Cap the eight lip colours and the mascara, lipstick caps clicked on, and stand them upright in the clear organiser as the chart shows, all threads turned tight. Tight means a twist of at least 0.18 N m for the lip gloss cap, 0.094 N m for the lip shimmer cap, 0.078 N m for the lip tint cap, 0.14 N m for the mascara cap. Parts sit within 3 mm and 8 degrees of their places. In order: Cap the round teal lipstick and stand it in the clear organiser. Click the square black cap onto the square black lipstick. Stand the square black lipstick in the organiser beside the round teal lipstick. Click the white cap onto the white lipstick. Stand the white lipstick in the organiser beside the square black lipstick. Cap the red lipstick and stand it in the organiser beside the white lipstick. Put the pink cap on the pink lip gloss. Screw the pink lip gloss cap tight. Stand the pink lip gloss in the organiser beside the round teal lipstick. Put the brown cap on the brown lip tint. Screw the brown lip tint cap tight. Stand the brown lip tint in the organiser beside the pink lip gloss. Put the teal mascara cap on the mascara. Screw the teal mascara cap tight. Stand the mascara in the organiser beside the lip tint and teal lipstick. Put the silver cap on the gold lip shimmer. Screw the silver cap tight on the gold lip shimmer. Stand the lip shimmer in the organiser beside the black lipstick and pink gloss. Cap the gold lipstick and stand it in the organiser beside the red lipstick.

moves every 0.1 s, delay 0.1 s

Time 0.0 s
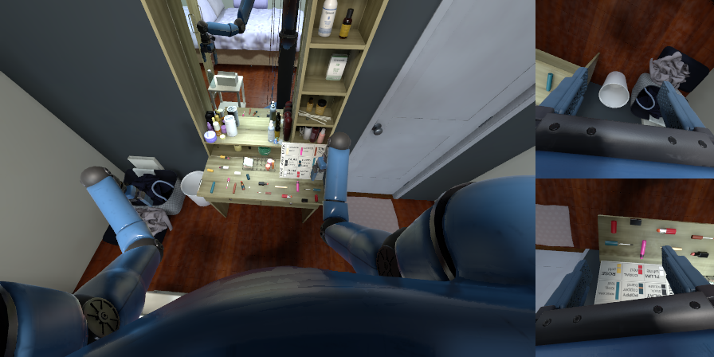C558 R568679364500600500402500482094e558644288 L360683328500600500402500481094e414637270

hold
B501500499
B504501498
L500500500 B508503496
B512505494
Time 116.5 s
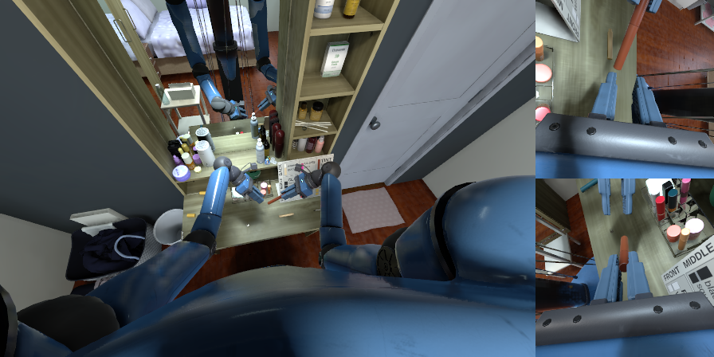C558 R519680340425565486500521598013e555650268 L493686336565569469508453412024e450640277

R489501507504498492500 L451520478491476521500
R482502512505497488500 L451520478492475519500
R477503516507496484500 L451520478493475518500
R472503520508494479500 L450520479495474518500
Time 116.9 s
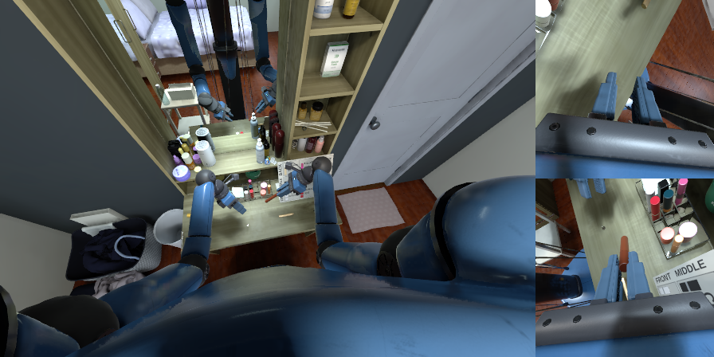C558 R513681344436576488499515599013e553650271 L471695327551584480553451431024e446647261

R468503523509492476500 L449520479496472517500
R467503524509492475500 L450519478497471516500
R467503525508492475500 L450519478498471515500
R468503528507492476500 L450519479499471513500
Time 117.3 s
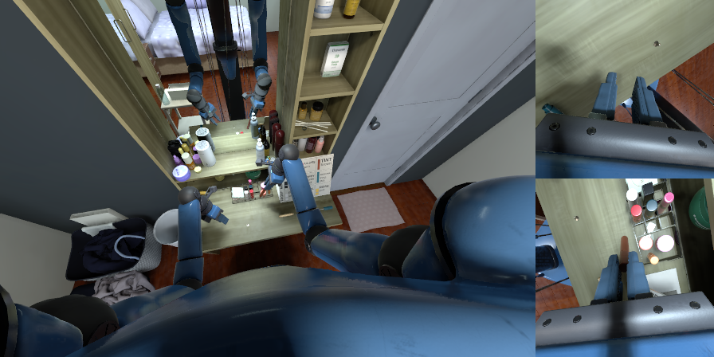C558 R499683354469595493490504599013e544646282 L449703317535594494587466464024e445651244

R470503530506492478500 L451518480501471512500
R477504529504494484500 L455517481502473511500
R485505527503497491500 L462514484502477509500
R492505522502499496500 L472510488502483506500
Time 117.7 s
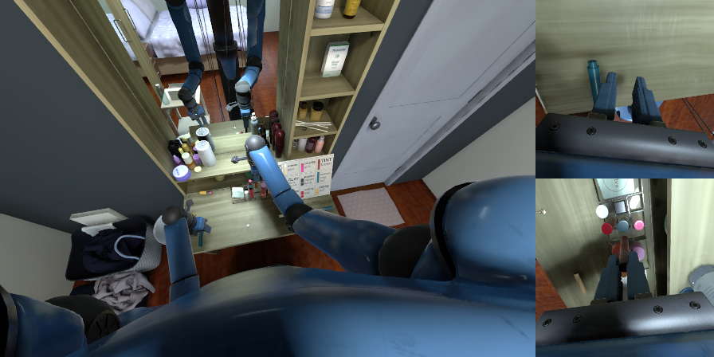C558 R487685367498600499480501598013e529636297 L428711308519598507598481504024e448651231

R497503515 L481507492502488504500
R499502507 L490504496501494503500
hold
L500500500500500500500
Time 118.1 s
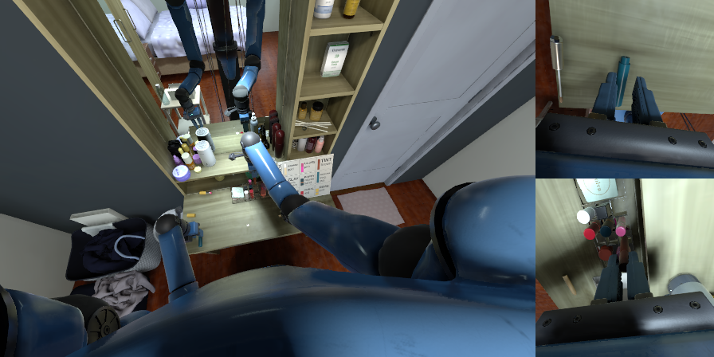C558 R485687372500600500480500598013e525631303 L421713305512599511597486519024e450651227

R500499500
hold
hold
hold
R501507500500499500500 L500503500
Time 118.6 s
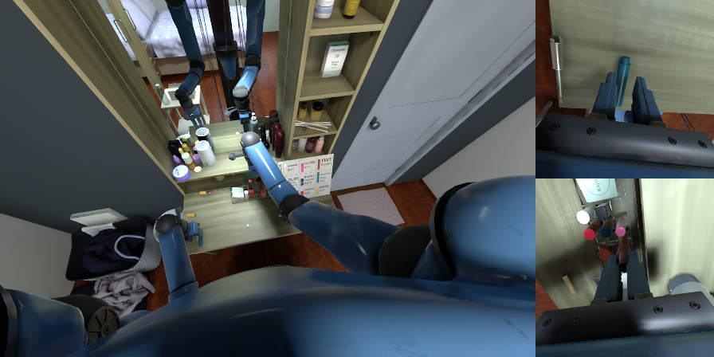C558 R485686372500600500480500598013e525631303 L421713305512599511597486519024e450651228

R501513500 L500507500
R501517500 L500509500
R501518501 L501509500
R500517500 L501509500
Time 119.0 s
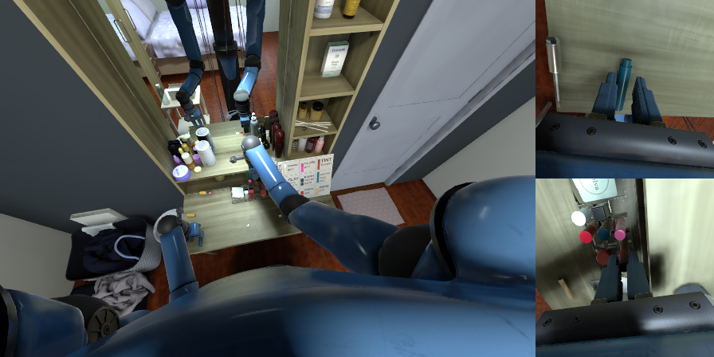C558 R486693372500600500479500598013e525631303 L421717305512599511597486519024e450651228

R500514500 L500508500
R500511500 L500506500
R500507500 L500504500
R500503499
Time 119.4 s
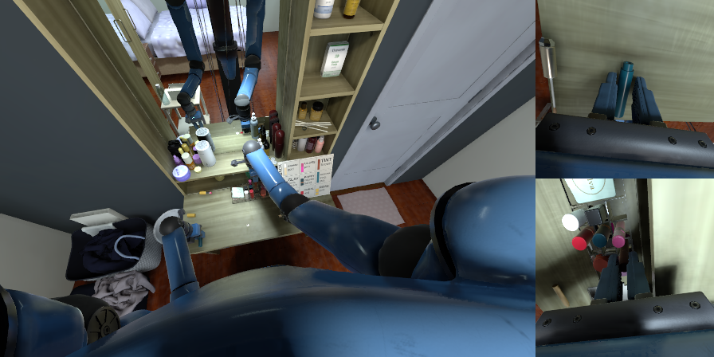C558 R486699373500600500479500598013e525631303 L421720305512599511597486519024e449651228

hold
L500500499
R500501500
R500501500500500500510 L500500500500500500476
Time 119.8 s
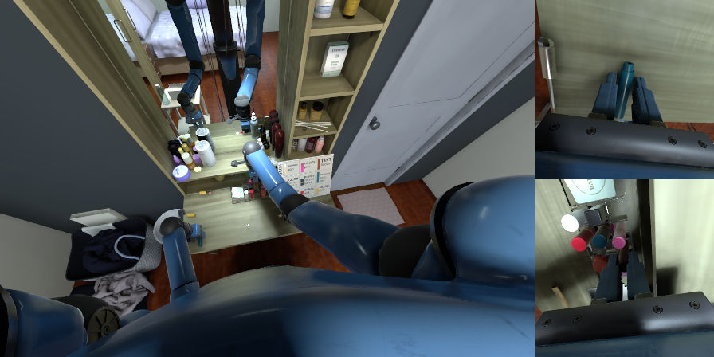C558 R486699372500600500479500598013e525631303 L421720305512599511597486519024e449651228

R500501500500500500509
hold
R500500500
hold
